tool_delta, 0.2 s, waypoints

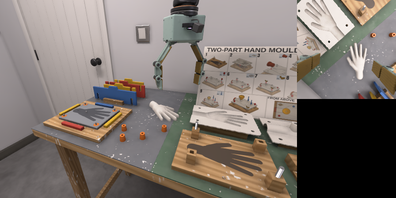R 121 175 532, 0 100 0, -95 0 -30, 156. Camera 308, -1 41 91, 100 2 0

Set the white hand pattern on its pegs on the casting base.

R461533529500500488460
